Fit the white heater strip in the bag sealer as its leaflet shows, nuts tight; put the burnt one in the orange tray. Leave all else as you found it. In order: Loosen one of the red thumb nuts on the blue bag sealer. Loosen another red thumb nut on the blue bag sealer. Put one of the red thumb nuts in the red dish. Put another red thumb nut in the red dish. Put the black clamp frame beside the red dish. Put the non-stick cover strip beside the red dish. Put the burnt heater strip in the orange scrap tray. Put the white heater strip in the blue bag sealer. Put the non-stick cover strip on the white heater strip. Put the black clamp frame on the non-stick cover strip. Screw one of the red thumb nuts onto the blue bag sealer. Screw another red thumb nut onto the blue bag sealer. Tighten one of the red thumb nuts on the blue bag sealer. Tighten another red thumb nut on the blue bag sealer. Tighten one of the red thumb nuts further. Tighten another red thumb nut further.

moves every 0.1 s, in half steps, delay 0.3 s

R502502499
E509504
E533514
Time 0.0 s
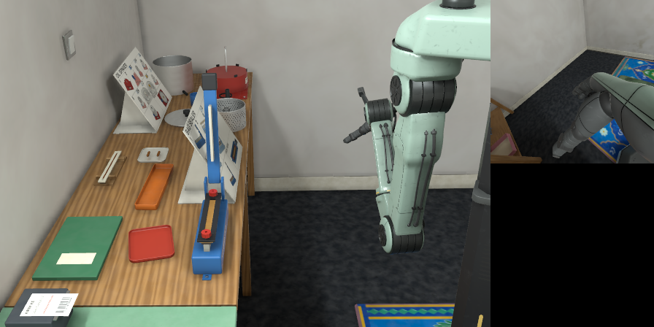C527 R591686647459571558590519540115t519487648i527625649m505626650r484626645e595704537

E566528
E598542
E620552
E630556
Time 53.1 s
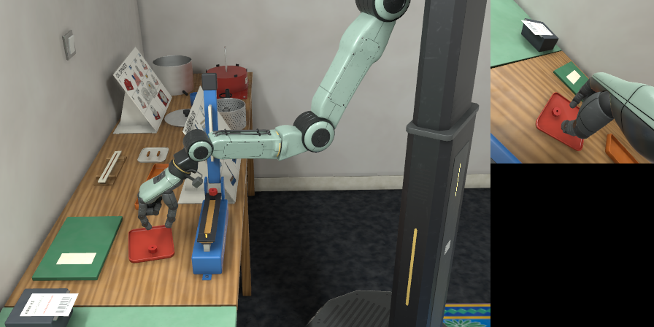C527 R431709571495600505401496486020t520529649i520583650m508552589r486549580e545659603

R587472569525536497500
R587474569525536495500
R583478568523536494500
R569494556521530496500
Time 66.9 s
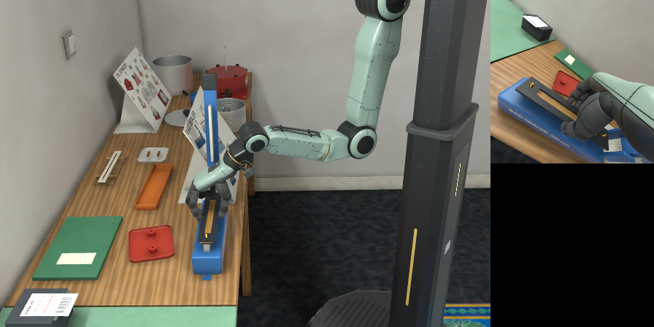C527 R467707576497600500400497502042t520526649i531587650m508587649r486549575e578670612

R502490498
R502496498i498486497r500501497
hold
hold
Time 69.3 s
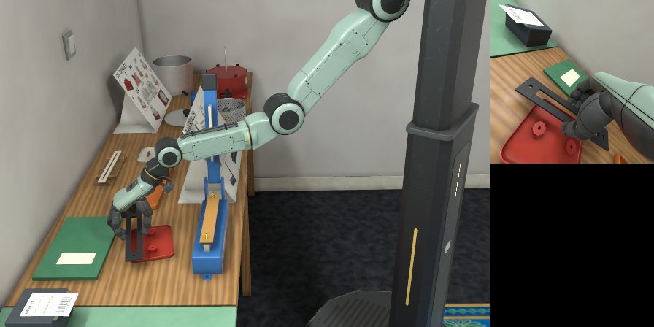C527 R410720574499600500402499480042t520525649i531586650m508586650r486551567e524643602

R504510499498498502500
R504520499
R506526501
R504524499500500502500
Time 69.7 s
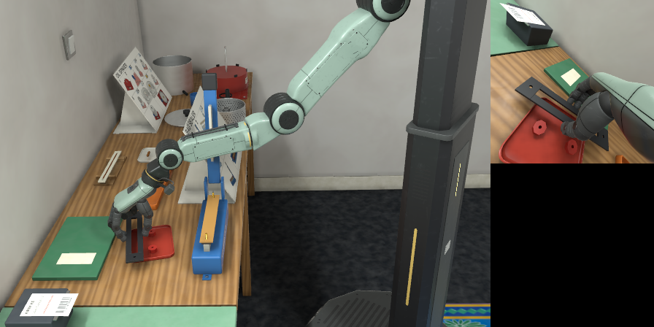C527 R410720574498600500402498480042t520525649i531586650m508586650r486551567e524644602

R504518499
R506508499
hold
R506500499
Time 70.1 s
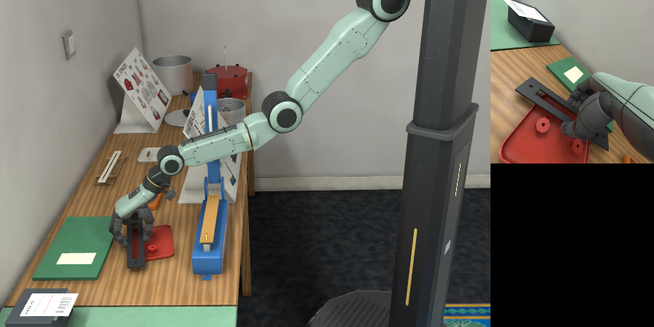C527 R410726573497600499402497479042t520525649i531586650m508586650r486551567e522642602

hold
hold
Rt501520496i499489498m499491498
Rt500507499i500496499m500497499
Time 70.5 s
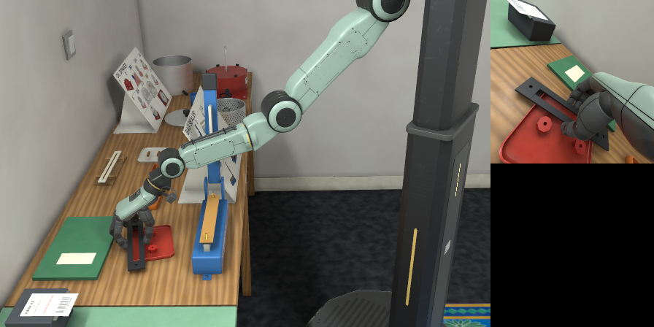C527 R410727573497600498402497479042t520525649i531586650m508586650r486551567e522642602

Rt500499500i500501500m500501500
hold
Rt500499500i500501500m500501500
Ri500501500
Rt500497500i500503500m500503500
Rt500494500i500505500m500506500r500499504
Rr500497507
Rt500495500i500502500m500502500r500498509
R504498501r500499507
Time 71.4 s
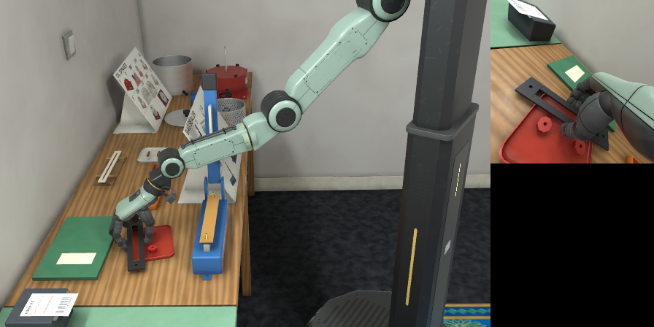C527 R410727573497600499402497479047t520523649i531589650m508589650r486551567e522642602

R504492501500498500500r500500505
R504482499r500500503
R506462499t500502500
R512446500r500500501
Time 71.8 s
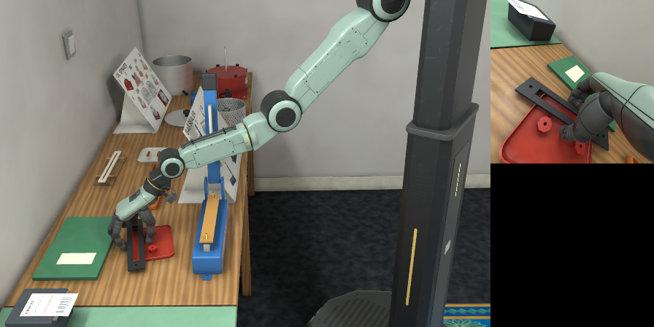C527 R410727573497600499402497479057t520517649i531593650m508593650r486549577e522642602

R520444500500502500500
R537456499500504500500
R549466499500506500500t500501500
R555472500500508500500
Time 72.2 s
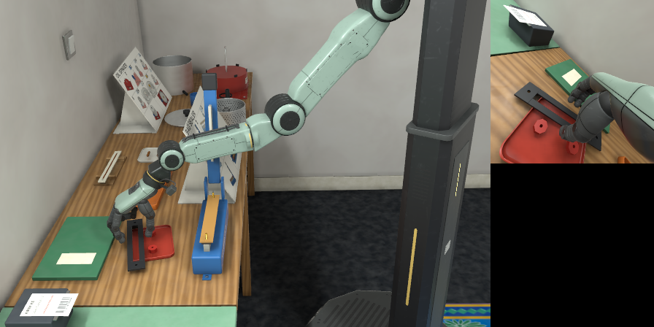C527 R411720574497600498402497478056t520518649i531593650m508593650r486549579e526646603

R565472498500508500500
R578472498502510500500
R586468498502512498500
R594464497500510498500
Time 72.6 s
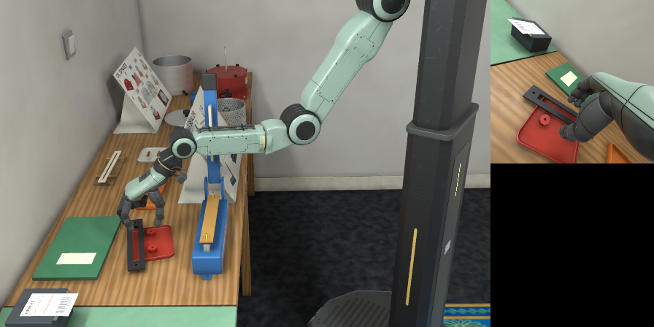C527 R420711574496600498402496483055t520519649i531593650m508593650r486549579e537654605

R600466500500510498500
R601470505500510498500
R601478507500510498500
R601492507500508498500
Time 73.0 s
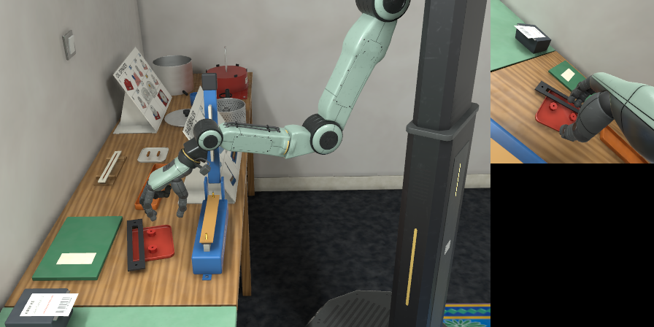C527 R441702574495600499400495492055t520519649i531593650m508593650r486549579e558665607

R584506506502508498500
R548518503502508498500
R520522500500506498500
hold
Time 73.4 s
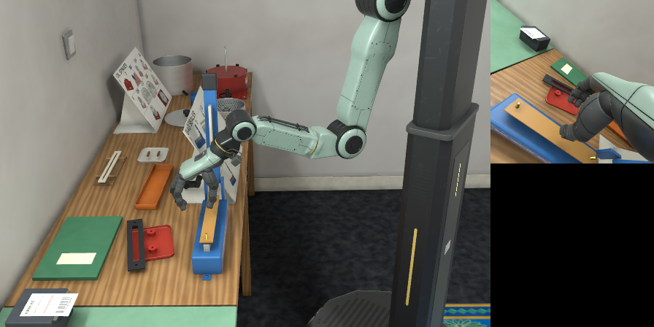C527 R463698576494600499400494499055t520519649i531593650m508593650r486549579e575670611

R502506498
R502502498
hold
R502506498t500503500i500497500m500497500
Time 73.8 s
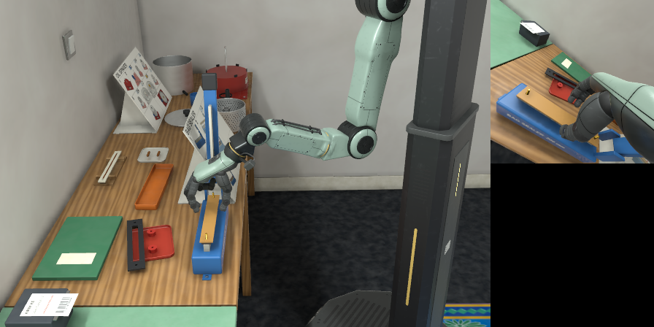C527 R467701577495600500400495502055t520519649i531593650m508593650r486549579e578670612

R501516496500500498500t500505500
R501526496t500501500i500499500m500499500
R503532496t500501500i500498500m500499500
R504530499i500499500
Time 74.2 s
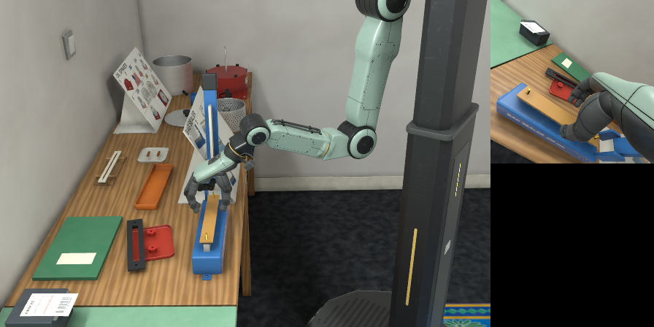C527 R467701577495600500400495502054t520519649i531593650m508592650r486549579e578670612

R502522498
R502512498
hold
hold
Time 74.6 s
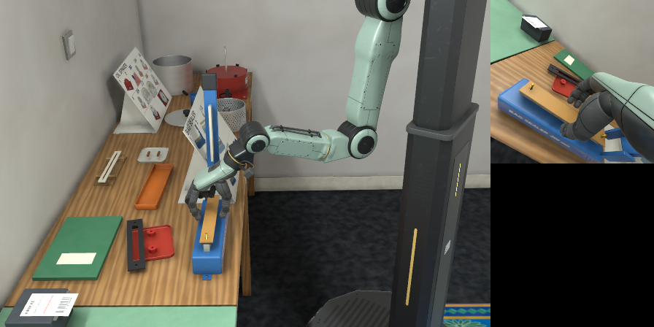C527 R467708576496600500400496502049t520522649i531590650m508590650r486549579e578670612

hold
Rt500503500i500496500m500497500
Rt500507500i500493500m500493500
Rt500510500i500490500m500490500
Rt500511500i500489500m500489500
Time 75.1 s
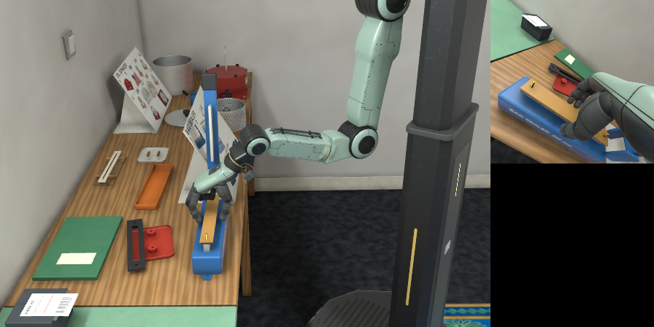C527 R467709576496600500400496502049t520522649i531590650m508590650r486549579e579671613

Rt499511500i500498500m500489500
Rt500503499i499497499m500498499
Rt501513496i499493497m499495496r500500498
Rt502522493i498487497m499490495r500500496
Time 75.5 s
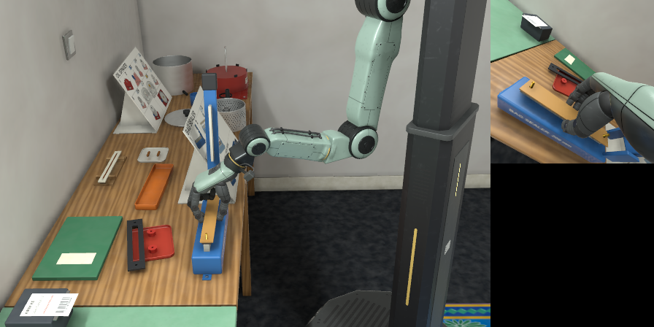C527 R467709576496600500400496502032t520530649i531581651m509581651r486549579e579671613

R502500498t502524492i498486496m499488495
R502492498t502525492i498485496m499487495r500500497
R502484498t502524493r500500497
R502476498r500500497
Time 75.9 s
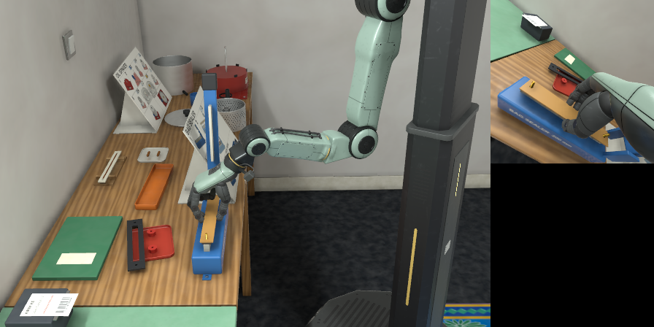C527 R467709576496600500400496502031t520531649i531581650m508581650r486549577e579671613

R502474498m500487496r500501497
R502480498r500501497
R502488498
Rr500501497
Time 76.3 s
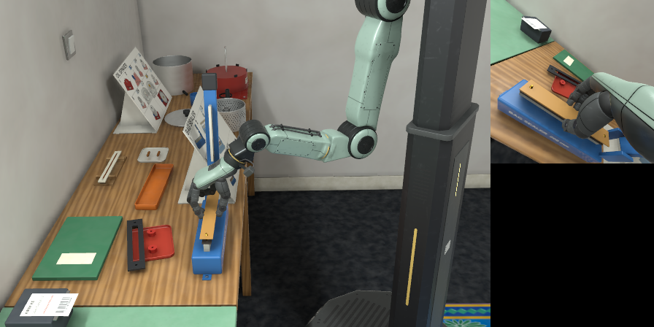C527 R467705576496600500400496502030t520531648i531581650m508581649r486549573e578670612

hold
R502500500
Rr500501498
R496498499
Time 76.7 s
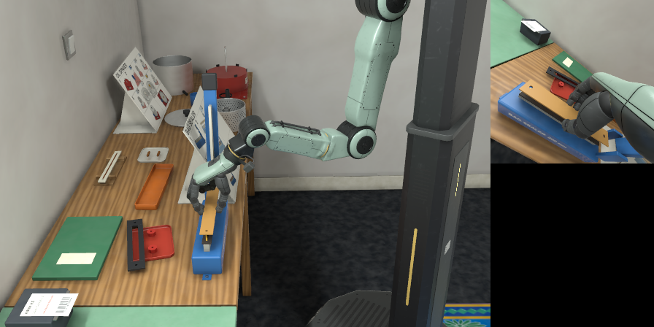C527 R467702576496600500400496502030t520531648i531580650m508581650r486550569e577670612

R484490497500498500500
R460490497500496500500
R427502499500492500500
R409524499500486500500
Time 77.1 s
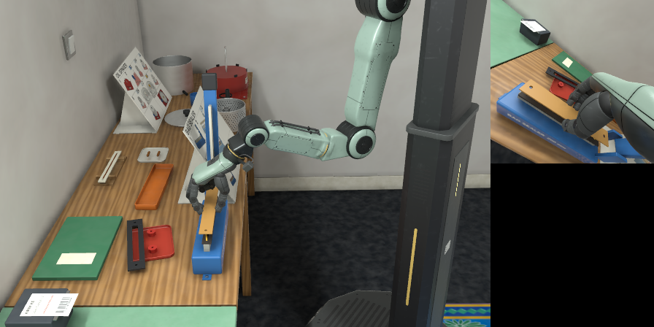C527 R466702576496600500400496502030t520531648i531580650m508581650r486551567e577670612

R406544503500482500500
R415558507498480502500
R427566511498482502500
R445562510498486502500
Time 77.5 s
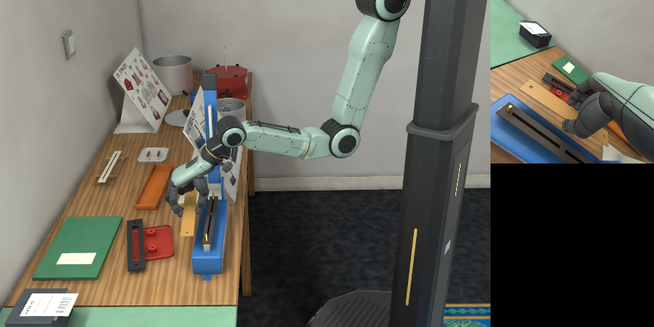C527 R449705576497600500400497494030t520531648i531580650m508580650r486551567e565667609

R471548505499490504500
R491532502499494504500
hold
R504502499
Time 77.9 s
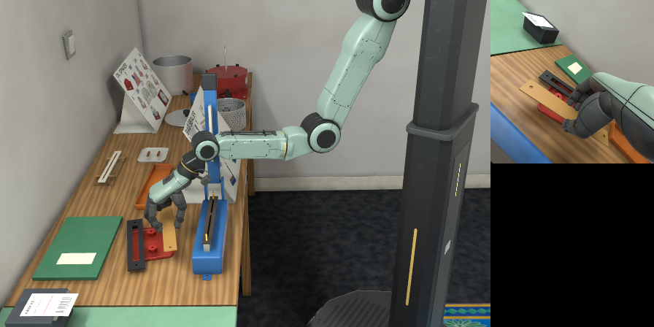C527 R434719578498600498402497481030t520531648i531580650m508580650r486551567e550662608

hold
R502502498
R502506498
R502514498
